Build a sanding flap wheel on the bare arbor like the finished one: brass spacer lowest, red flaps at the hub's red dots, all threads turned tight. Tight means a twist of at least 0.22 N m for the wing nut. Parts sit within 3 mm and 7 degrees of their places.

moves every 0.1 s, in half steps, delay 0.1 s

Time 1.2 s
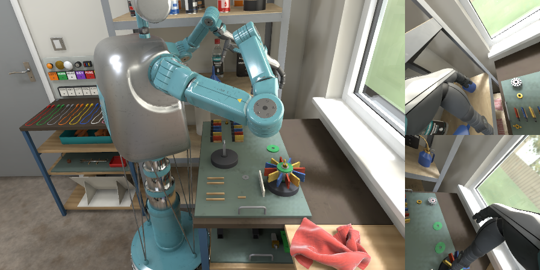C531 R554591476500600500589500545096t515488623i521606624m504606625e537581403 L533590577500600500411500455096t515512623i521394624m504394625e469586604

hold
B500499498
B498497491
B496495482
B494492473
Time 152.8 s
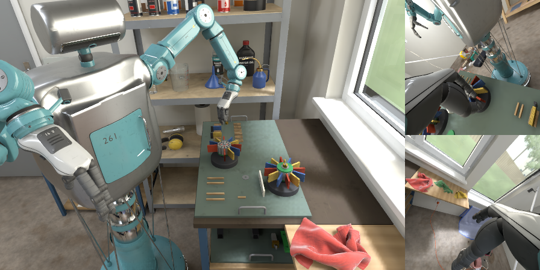C531 R444581336500600500581500441096t515488623i521606624m504606625e379578315 L518645517500600500551500586005t515468624i516439625m507457574e496538537

R498478501e498480504 Le506498508
R498472501e495472503 Le505498511
R500468500e496468505 Le506500513
R502464499e498464504 Le505498514
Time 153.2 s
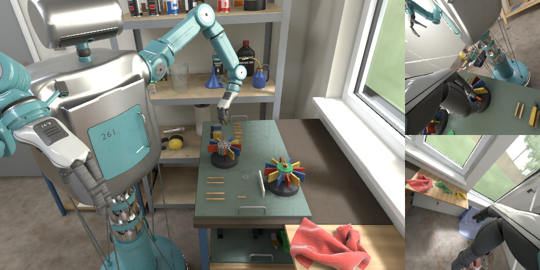C531 R444577336500600500581500441096t515488623i521606624m504606625e379574316 L518645517500600499551500586005t515468624i516439625m507457574e497538539

R500462500e496464505 Le505498514
R498464501e498466504 Le503500512
R500466500e498468504 Le501500512
R502472499e499474503 L500500500e500500510
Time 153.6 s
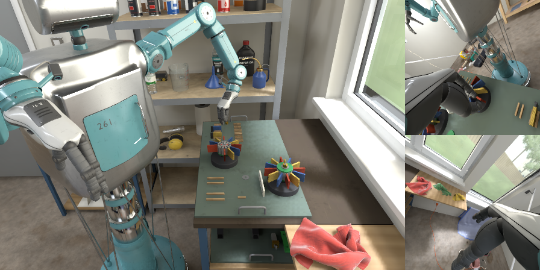C531 R444569336500600500581500441096t515488623i521606624m504606625e379566317 L518645517500600500551500586005t515468624i516439625m507457574e498537542

R502478499e499478503 L500498500e500498507
R500486500e499488503 Le501498502
R500494500
hold
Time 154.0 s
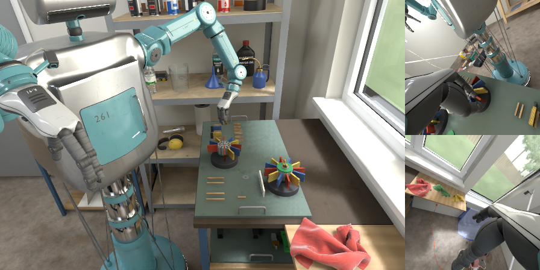C531 R444564336500600500581500441096t515488623i521606624m504606625e378562317 L518645517500600500551500586005t515468624i516439625m507457574e498537543

hold
hold
R500500500
L499500503
L497510517500494500500
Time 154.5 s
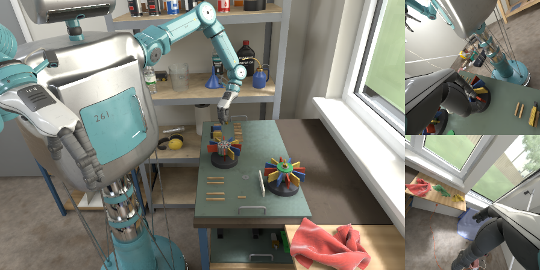C531 R444564336500600500581500441096t515488623i521606624m504606625e379562317 L518645517500600500551500586005t515468624i516439625m507457574e498537543

L495522535500486500500
L491536562500478500500
L488548581500472500500
L484560598500466500500
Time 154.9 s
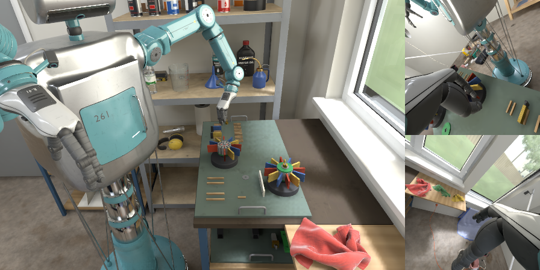C531 R444564336500600500581500441096t515488623i521606624m504606625e379562317 L517650524500600500543500590005t515468624i516439625m507457574e497540545

L485564605500462500500
L484560601502464499500
L487552587502470499500
L490538563503478501500
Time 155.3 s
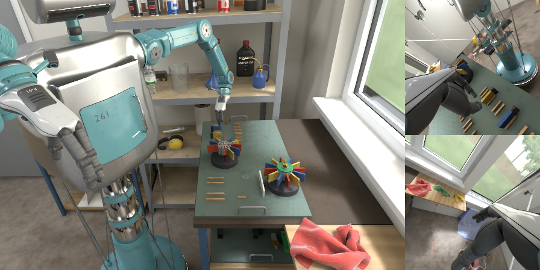C531 R444564336500600500581500441096t515488623i521606624m504606625e379562317 L514663546500600499518501598005t515468624i516439625m507457574e494554550

L492526542503486501500
L496514522502492499500
hold
L501500502
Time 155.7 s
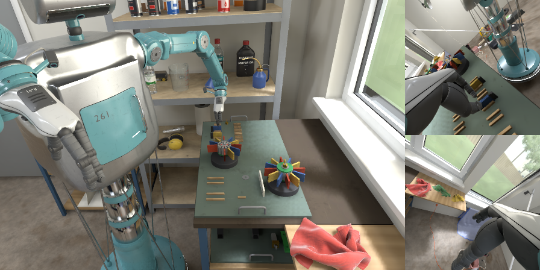C531 R444564336500600500581500441096t515488623i521606624m504606625e379562317 L512669556500600500506500600005t515468624i516439625m507457574e491563551

hold
hold
hold
L500510500
L500522500499500503500
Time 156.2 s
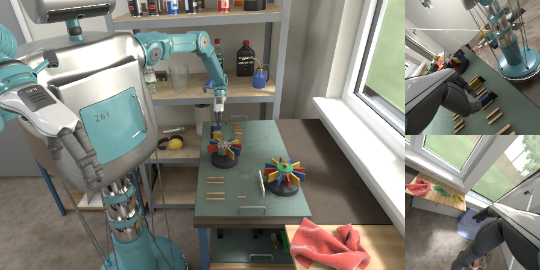C531 R444564336500600500581500441096t515488623i521606624m504606625e379562317 L513669556500600500505500600005t515468624i516439625m507457574e491563551

L500526500
L500524500t500499501i500501501
L500514500t499496501i500503501
L500506500t500496500i501504500
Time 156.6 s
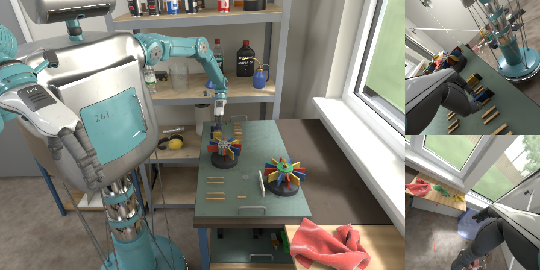C531 R444564336500600500581500441096t515488623i521606624m504606625e379562317 L512674556499600500505500600004t515467625i515439626m507457574e490569551

Lt500494500i501506500
Lt500494500i501506500
Lt500495500i500506500
Lt500497499i500504499
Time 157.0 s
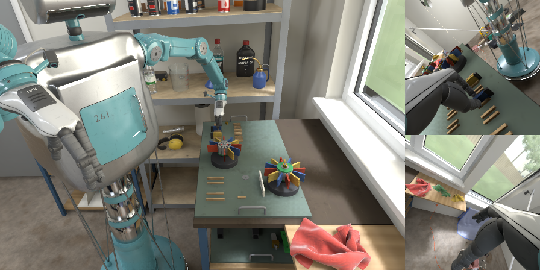C531 R444564336500600500581500441096t515488623i521606624m504606625e379562317 L513674556499600500505500600000t515462625i516444626m507457574e489570551

L500500500t500494497i501507497m500500499
Lt501489495i502511495m500500497
Lt501487495
Lm500500497
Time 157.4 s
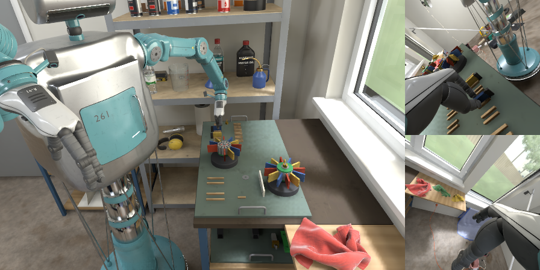C531 R444564336500600500581500441096t515488623i521606624m504606625e379562317 L513674556499600500505500600000t515462624i516446626m507457572e489570551

L500494500m500500497
L500490500t501490497m500500497
L500482500
L500474500m500500497
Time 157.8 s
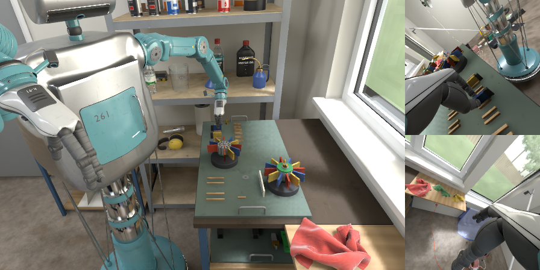C531 R444564336500600500581500441096t515488623i521606624m504606625e379562317 L513673556499600500505500600000t515461624i516445626m507457568e490569551

L499462488500508500500
L499452474499520498500m500500497
L499450445500542500500
L497452417498562501500m500499498
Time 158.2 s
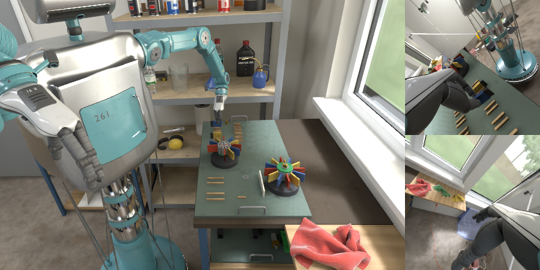C531 R444564336500600500581500441096t515488623i521606624m504606625e379562317 L512664552500600500516500599000t515461624i516445626m507456565e492559551

L498456397498576501500
L496460391497582502500
L497460389497584502500
L495460387497584502500
